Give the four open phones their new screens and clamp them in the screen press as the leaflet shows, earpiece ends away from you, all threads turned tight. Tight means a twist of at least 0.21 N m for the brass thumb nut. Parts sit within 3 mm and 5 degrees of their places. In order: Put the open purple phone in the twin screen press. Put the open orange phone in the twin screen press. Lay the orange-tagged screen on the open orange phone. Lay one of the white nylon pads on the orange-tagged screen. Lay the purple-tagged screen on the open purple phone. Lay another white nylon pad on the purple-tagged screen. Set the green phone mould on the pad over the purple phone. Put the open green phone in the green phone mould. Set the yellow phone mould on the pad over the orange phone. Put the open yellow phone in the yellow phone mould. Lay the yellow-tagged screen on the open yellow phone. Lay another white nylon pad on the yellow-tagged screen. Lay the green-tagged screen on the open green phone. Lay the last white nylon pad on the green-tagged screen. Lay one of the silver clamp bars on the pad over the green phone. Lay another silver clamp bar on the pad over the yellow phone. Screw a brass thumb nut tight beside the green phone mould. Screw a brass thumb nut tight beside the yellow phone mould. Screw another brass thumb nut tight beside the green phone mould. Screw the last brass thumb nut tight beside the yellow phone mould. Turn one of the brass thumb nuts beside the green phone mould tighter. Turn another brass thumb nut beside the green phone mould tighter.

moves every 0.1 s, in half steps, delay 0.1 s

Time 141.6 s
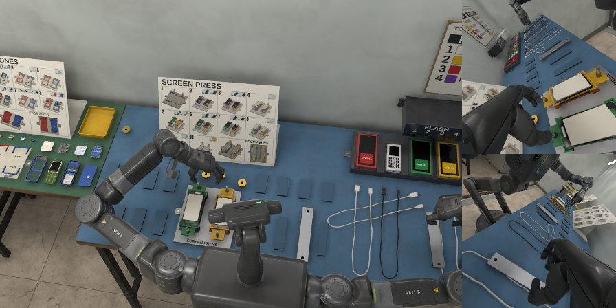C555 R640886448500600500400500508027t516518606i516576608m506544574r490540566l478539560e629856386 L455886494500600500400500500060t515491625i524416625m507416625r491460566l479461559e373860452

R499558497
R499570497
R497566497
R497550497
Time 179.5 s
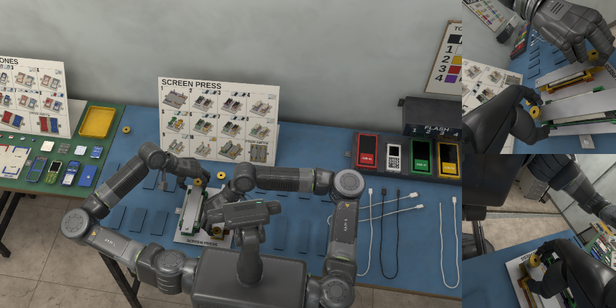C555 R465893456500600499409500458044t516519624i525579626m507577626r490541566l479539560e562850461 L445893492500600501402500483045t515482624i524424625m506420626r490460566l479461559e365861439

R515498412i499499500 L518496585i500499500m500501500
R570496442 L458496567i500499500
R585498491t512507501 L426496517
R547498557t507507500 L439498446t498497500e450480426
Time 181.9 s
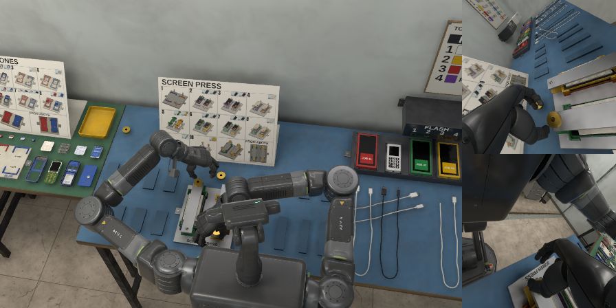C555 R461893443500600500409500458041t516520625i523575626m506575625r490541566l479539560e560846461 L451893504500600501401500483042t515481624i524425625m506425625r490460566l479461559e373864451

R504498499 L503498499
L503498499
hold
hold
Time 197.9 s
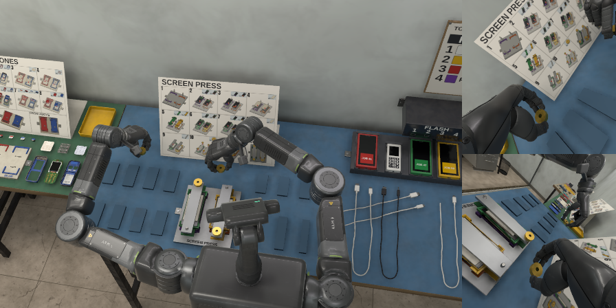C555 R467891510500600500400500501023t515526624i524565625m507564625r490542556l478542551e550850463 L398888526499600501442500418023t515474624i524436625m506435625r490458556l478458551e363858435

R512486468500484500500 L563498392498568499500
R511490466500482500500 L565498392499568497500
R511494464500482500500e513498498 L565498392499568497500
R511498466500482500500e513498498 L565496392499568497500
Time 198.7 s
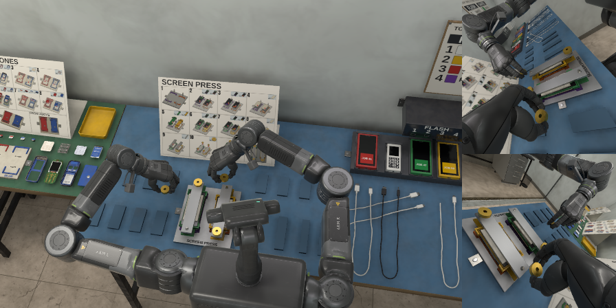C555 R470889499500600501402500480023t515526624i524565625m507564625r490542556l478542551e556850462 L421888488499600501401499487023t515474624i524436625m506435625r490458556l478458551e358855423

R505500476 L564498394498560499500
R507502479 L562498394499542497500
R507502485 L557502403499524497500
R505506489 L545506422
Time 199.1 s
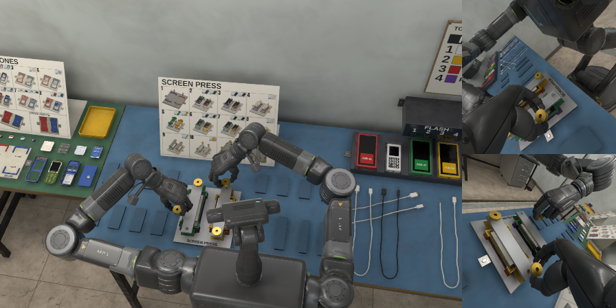C555 R471889494500600500403500475023t515526624i524565625m507564625r490542556l478542551e558851462 L434888466499600501405499530023t515474624i524436625m506435625r490458556l478458551e359856424

L530510451
R501502496500498500500 L515506478
hold
R501498498
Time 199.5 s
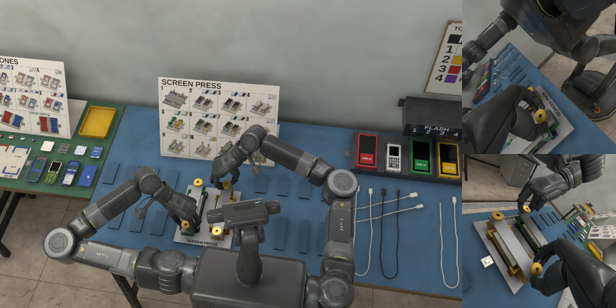C555 R472890493500600500403500475023t515526624i524565625m507564625r490542556l478542551e559852462 L440890455500600500406500534023t515473624i524436625m506435625r490458556l478458551e358855421

hold
hold
Lt502491498i499504499r500499500
hold
L500498500
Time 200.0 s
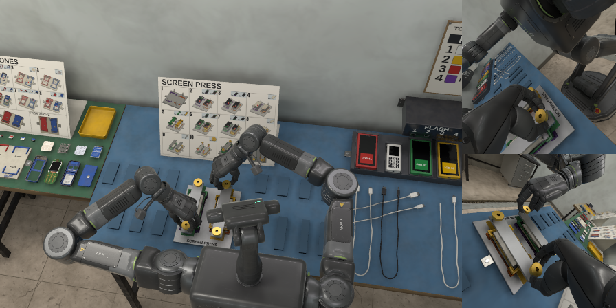C555 R472890493500600500403500474023t515526624i524565625m507564625r490542556l478542551e559852462 L440890455500600500406500534023t515474624i524436625m506435625r490458556l478458551e358855421

hold
hold
R501498496502500501500
hold
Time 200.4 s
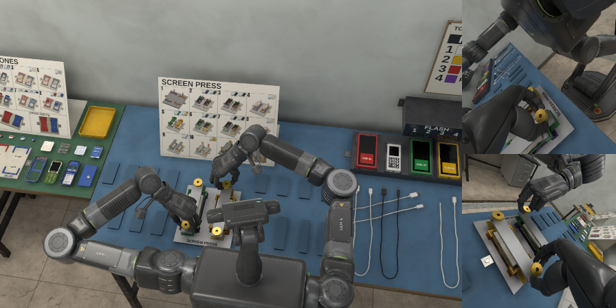C555 R472890493500600500403500474023t515526624i524565625m507564625r490542556l478542551e559852462 L440890455500600500406500534023t516473624i524436626m506435625r490457556l478458551e358855421

R503498499 L503498497
R503502499 L503504497
R502508501 L503510497
R500508500 L503512499
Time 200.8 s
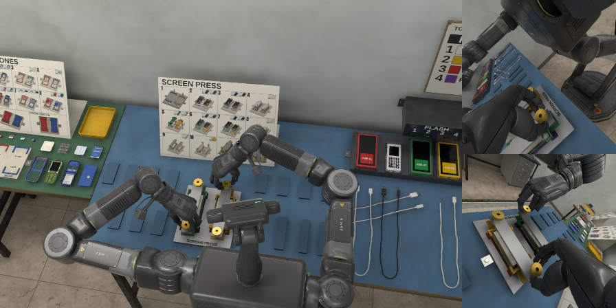C555 R472891493500600500403500474023t515526624i524565625m507564625r490542556l478542551e559852462 L440890455500600500406500534023t516473624i524436626m506435625r490457556l478458551e358855421

R501504503 L504506499
R503500499
R506500495 L506498495t499491498
R504500493 L504500495
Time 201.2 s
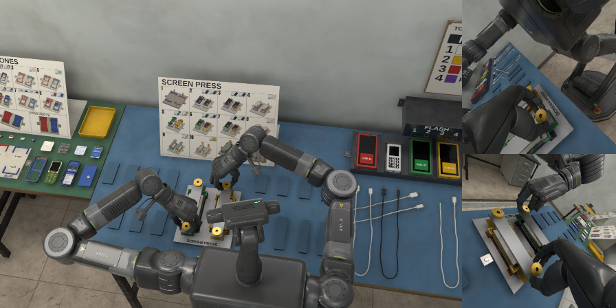C555 R471892493500600500403500474023t516526624i524565625m507564625r490542556l478542551e559853462 L440892455500600500406500534023t517474625i524436626m506435625r490457556l478458551e358855421

R500498494 L502500494
R497498495 L499500496
R497498497 L499500497
R499498497
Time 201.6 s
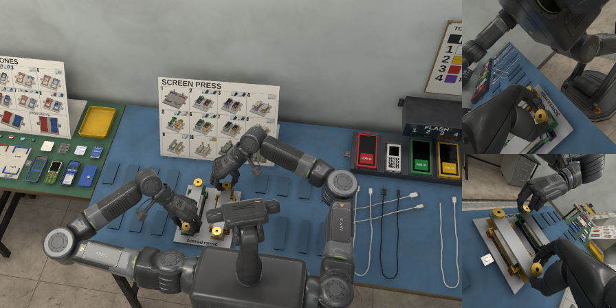C555 R472892493500600500403500474023t515526624i524565625m507564625r490542556l478542551e559853462 L440892455500600500406500534023t516474625i524437625m506436625r490457556l478458551e358855421

R501498498 L503500499
hold
hold
R503498497499502502500t500506499i499498500m500498499r500501500 Lt500493498i500503499m500502499
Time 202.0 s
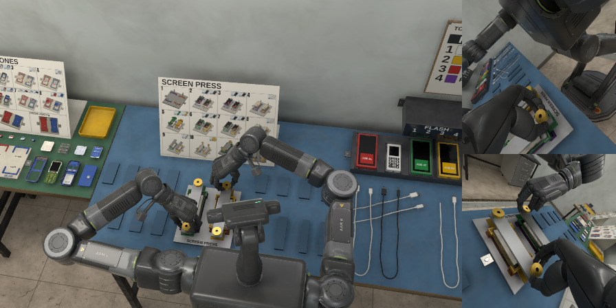C555 R471892493500600500403500474023t515526624i524565625m507564625r490542556l478542551e559853462 L440892455500600500406500534023t516474624i524437625m506435625r490457556l478458551e358855421

R504498493t500503500i500499500m500499500 L504500501t500497500i500501500m500501500
R508500475t500499500i500501500m500501500r500499500e520494496 L510500522t500501500i500499500m500499500
R517500457i500501500m500501500r500499500 L512498542t500501500
R534500465t501499500i500503500m500501500 L495496544t500502500i499499500m500498500
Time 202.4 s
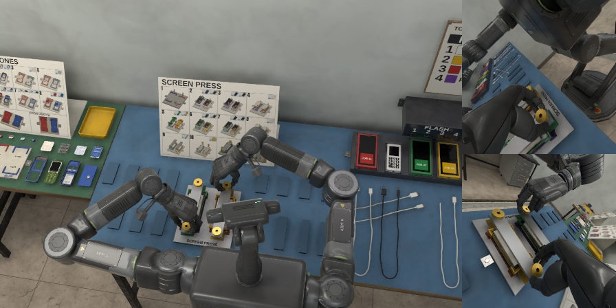C555 R472892492499600500403499475025t514525624i524565625m506565625r490542556l478542551e561853462 L440893456500600500406500534025t516475625i524435626m506435625r490457556l478458551e358855422

R545498497t500497500i500503500m500502500 L469496524t500503500i499500499m500497500
R524498549t500494500i500507500m500508500r500499502l500499501 L453498469t500505500i500495500m500494500r500500501l500500501
R490498585i500507500m499507498r500498503l501498505 L460498420t499506500i500492499m500491500r500503503l500502504e476466401
R446498571503502499500i500506500m498499497r500499506l500499503 L504500405m500493500r500502506l500501503e486482437
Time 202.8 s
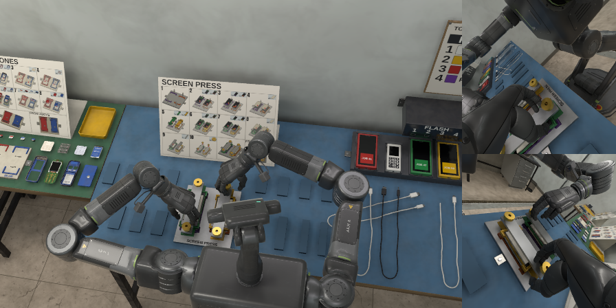C555 R477893490499600499403499474037t515522624i524569625m509579627r490541557l478542551e566853460 L437892461501600501406501533036t516478625i521423627m506432625r490457556l478458551e358855422

R424498522m498492497l501499505 L551502436i501506498r500501504l501502505
R445498449i498495500m499497500r500499503l501499504e483488501 L576500511i501502500m501504499r500500503l501500503
R500500414r500500502e548488494 L558498568i500501500m500501500r500500502l500500503
R563498434i500500501m500499501r500500502l500500502e588494487 L500496582r500500502l500500502
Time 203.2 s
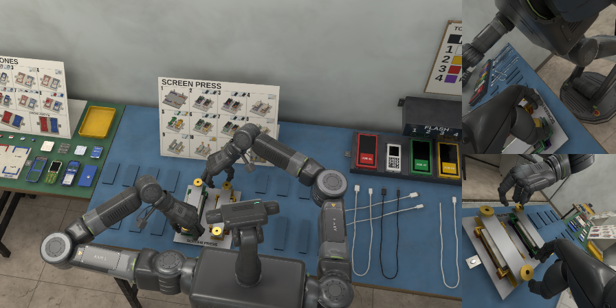C555 R465893495500600500403500474044t512517624i524575625m506576624r490540563l479540557e553853463 L442893450500600500406500534043t516482625i524424625m506424625r490459562l478460556e358855421

R585498476t513507501i500501500l500500501e578506486 L448496553t493491499r500500502
R557494547t507507500r500500502e515506498 L424496481r500500502
R502496582t501502500e444504512 L444498424t500499500r500500502l501500501
R448500567t499500500r500501501e407500517 L502502413i501504500
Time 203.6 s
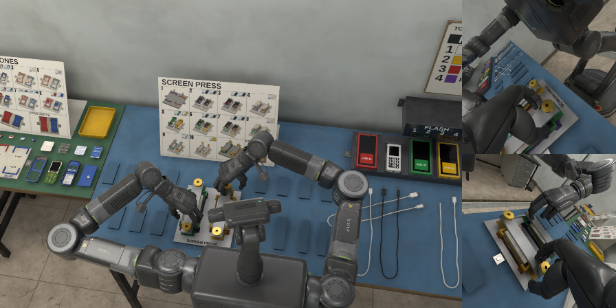C555 R477893489499600501403499475044t515518624i524575626m506578626r490540565l479539559e566853461 L439892462500600500406500534043t515482624i523424625m506425625r490459564l478460558e358855422

R425500521i499495499m499491498e420496509 L555502444i501507500
R447500448i499495499m500498499e485494502 L579500514i500502500m501504499l500501501
R500500414i500499500m500500501e548492494 L560498569m500501500
R561500433m500501500 L498496581
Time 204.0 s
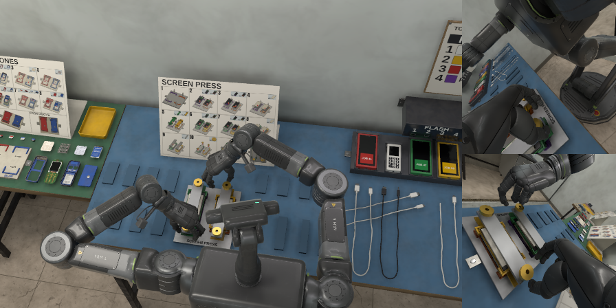C555 R466893495500600500403500474043t512517624i524575625m506574625r490540566l479539559e553852462 L442893450500600500406500534043t516482625i524425625m506425625r490459565l479461559e358855421

R582498477t512508501m500501500 L448496553t492491499
R559496548t506507500 L424496481t497496499
R504496583t501502500 L443498426t499499500
R446498567m499493499e407496515 L503500415
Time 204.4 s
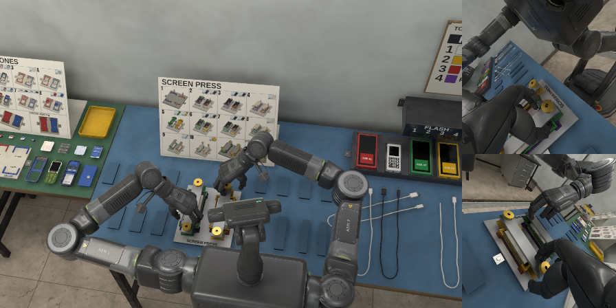C555 R477893490499600500403499474045t516518624i524575625m508582626r490540566l479539559e566853461 L438892460501600500406501534044t515481624i523421626m506425625r490459565l479461560e358855422

R425500519t499499500m499490499e419490511 L555502446i500506500
R447500448i499495500m500498500e485488502 L577500516i500501500
R500500412i500499500e548492494 L560498569
R560498435e585498489 L500496582
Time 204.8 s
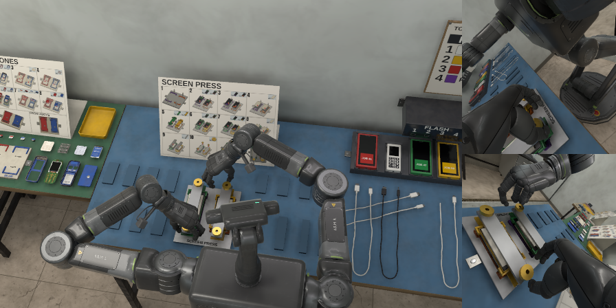C555 R466893495500600500403500474043t512517624i524575625m506574625r490540566l479539559e553852462 L442893450500600500406500534043t516482625i523425625m506425625r490459565l479461560e358855421

R582498477t512509501m500501500e575506488 L449496551t492491499
R559496548e518508497 L422498480
R504496583t501502500e444504512 L442498425t500499500
R446498567e407498515 L502500413
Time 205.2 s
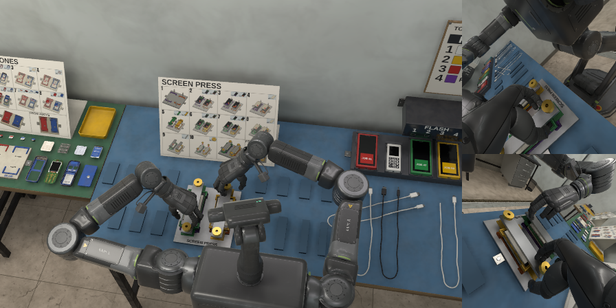C555 R477893490499600500403499474045t516519624i524575625m508582626r490540566l479539559e566853461 L438892461501600500406501534044t514481624i523421626m506425625r490459565l479461560e358855422

R423502520t499499500m498490499 L554502441i501508500
R446500450i498495500m500498500 L579500514i500501500
R501500415i499499500 L560498569
R561498433e586496487 L500498582
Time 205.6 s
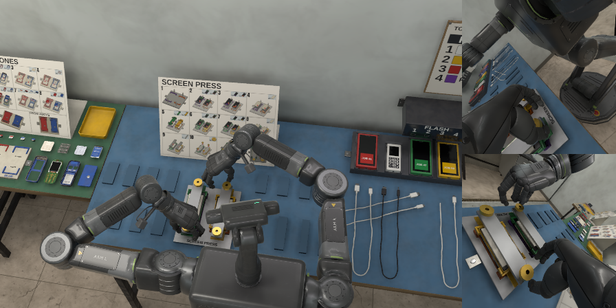C555 R466893495500600500403500474043t512517624i524575626m506574625r490540566l479539559e553852463 L442893450500600500406500534042t516482625i524426626m506425625r490459565l479461560e358855421

R583498476t512508501e576500486 L450496554
R557494547e516502497 L424496481
R504496583t501502500e446506511 L441498427
R448500567t499500500e407500517 L501502415
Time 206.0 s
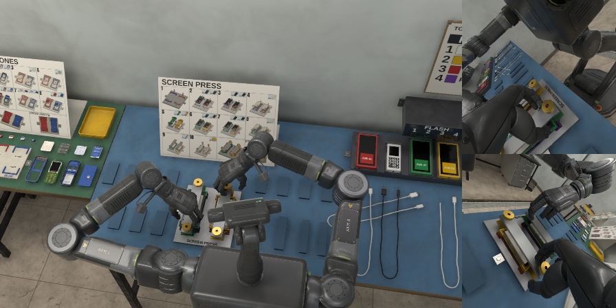C555 R477893490499600500403499474045t516518625i523575626m508581626r490540566l479539559e566852461 L438892460501600500406501534044t515482625i523421626m506425625r490459565l479461560e358855422

R425500521m498490498 L555504444i501507500
R445502449i499495500m499498500 L579500514i500502500m501505499
R500498414i500499500 L558496568i500500499m500501500
R561498433m500501500e588496487 L498496581i500499500
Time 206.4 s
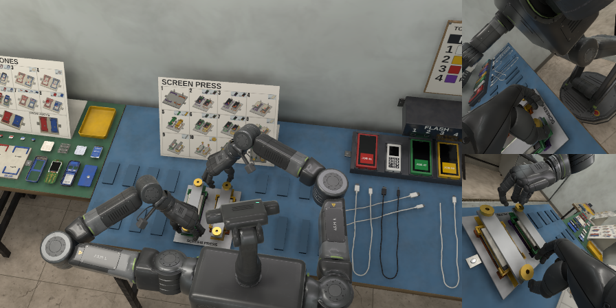C555 R466893495500600500403500474043t513517625i523575626m506574625r490540566l479539559e553852463 L442893450500600500406500534042t516482625i524425626m506425625r490459565l479461560e358855421

R582498477t513508501e576500486 L449496551t492491499
R557496547t506507500e516502497 L422498480
R502496582t501502500 L443498426t500499500
R448500567t499500500m499493499 L503502415
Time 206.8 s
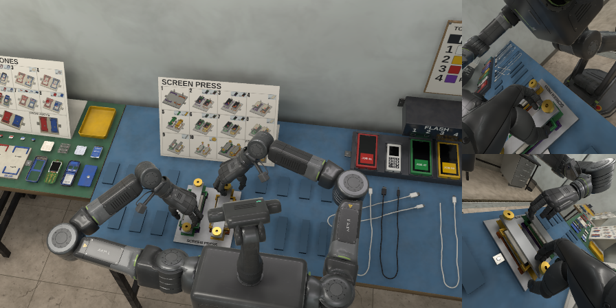C555 R477893490499600500403499474045t516519625i523575626m507582626r490540566l479539559e566852461 L438893460501600500406501534044t515481624i523420626m506425625r490459565l479461560e358855422

R425500521m499491499 L555502444i500507499
R447500448m500498500e485492502 L579500516i500502500m501504499
R500500412e550488495 L560498569
R561500433m500501500e588494487 L500496582t499500500i500499500
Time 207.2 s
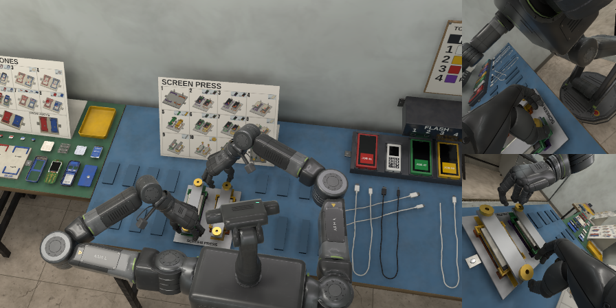C555 R465893495500600500403500474043t513517625i523575626m506574625r490540566l479539559e553852462 L442893450500600500406500534042t516482625i524425625m506425625r490459565l479461560e358855421

R583498476t513508500 L448496553t492491499
R557494547 L422496480t497496499m500499500
R504496583t501501500 L442498425t499499500
R448500567 L504500413i500505500
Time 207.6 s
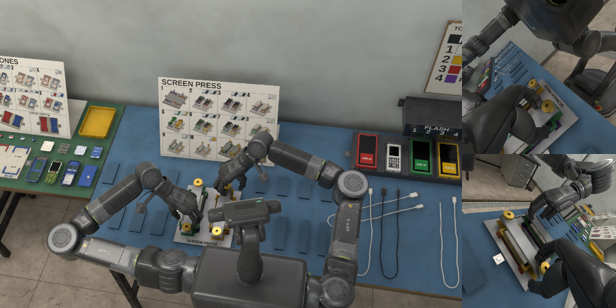C555 R477893490499600500403499474044t516519624i523575626m507582626r490540566l479539559e566852461 L437893460501600500406501534044t515481624i523420626m507425625r490459565l479461560e358855422

R425502519m499491498e419492511 L555502444i500507500m501508499
R447502448t499500500m500498500e482488503 L579500514i500502500
R494498412e544486495 L567498567m500501500e534546619
R518498422m500501501 L539498569i500499500
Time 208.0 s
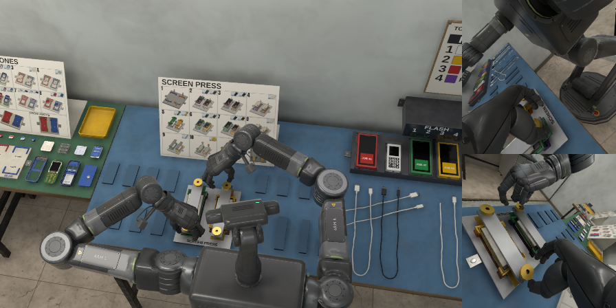C555 R466893495500600500403500474043t513516625i523575626m506574625r490540566l479539559e553852462 L442893450500600500406500534042t515482625i524425626m507425625r490459565l479461560e358855420

Rt512509501m500501500 L523496534t492490499
R500496481t508512500 Lt498495499
Rt502503500 Lt500499500
Rt499500500
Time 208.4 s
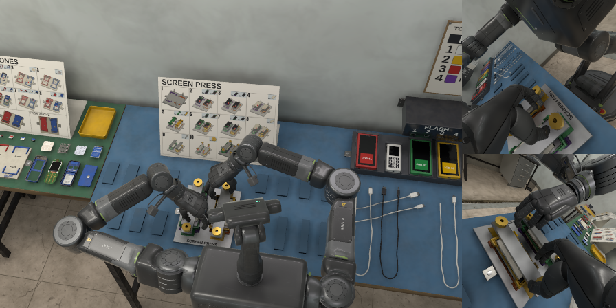C555 R468893486499600501403500475042t516519625i523575626m506575625r490540566l479539559e560851462 L448893459500600500406500534042t515481624i524425626m507425625r490459565l479461560e361858431

hold
hold
R506498502 L504498501
hold
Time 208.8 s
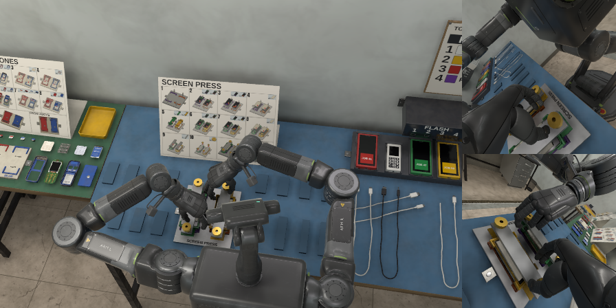C555 R468893486499600500403500475041t515519625i523575626m506575625r490540566l479539559e560851462 L447893459500600500406500534042t515482624i524425626m507425625r490459565l479461560e361859431

R504498501
L501498498
hold
hold
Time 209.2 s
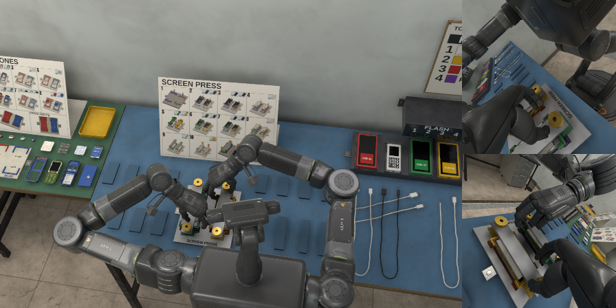C555 R468893486499600500403500475041t515519625i523575626m506575625r490540566l479539559e561852462 L447893460500600500406500534042t515482624i524425626m507425625r490459565l479461560e362859432

R544498507 L461498511
R576498524 L426498517
R562498563 L417498478
R505496585e444502512 L449496428
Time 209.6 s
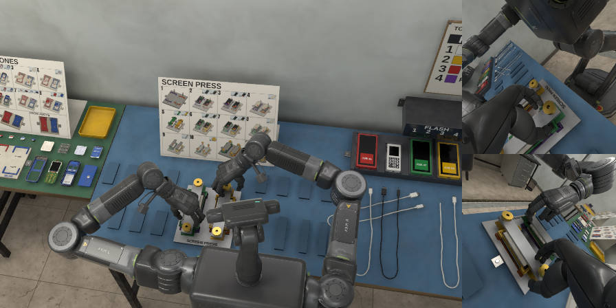C555 R477893489499600500403499475043t515519625i523575626m506579626r490540566l479539559e566852461 L438893462501600500406500534042t515482624i524424626m507425625r490459565l479461560e360857426

R448498567m499491499e407494515 L506498412
R423500520m499489498e417488510 L554500441i500509499
R443500447i499493499m500497499e480492502 L578500512i500502500m500505499
R498500413i500499500m499500500e548492494 L558498568m500501500
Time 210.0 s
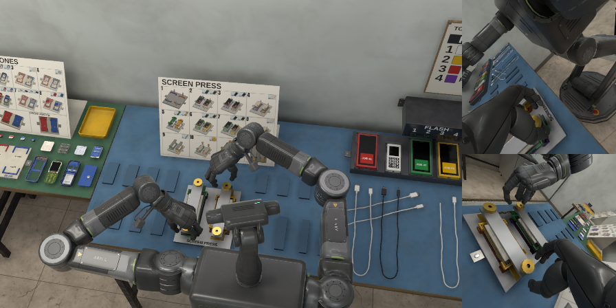C555 R469893498499600500403499474042t515519625i524576626m506575625r490540566l479539559e554853462 L439893450500600500406500534043t515482624i524425625m506424625r490459565l479461560e357853415

R561498433m500501501e588498487 L500496582
R582498477t510507500e573504487 L450496554t492491499
R556496549e513506498 L424498481
R500496582t501501500e441506513 L443498426t500499500
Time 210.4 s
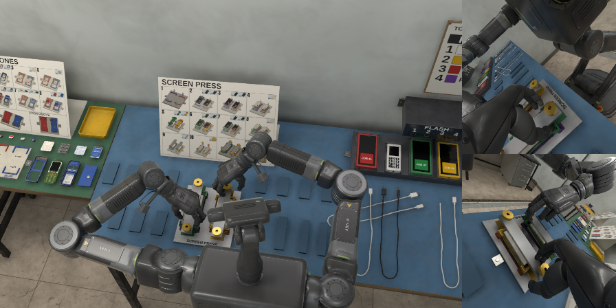C555 R477893489499600501403499475044t515518624i524575626m507580627r490540566l479539559e566852461 L439893462500600500406500534042t515482624i524425626m506425625r490459565l479461560e360857427

R448498567m498491498e407500517 L502500413
R425500521m499489497e419496511 L555502444i500507499
R446500450i499494499m500498499e483492501 L579500514i500501500m500505499
R500500414i500499500e548492494 L560498571m500501500
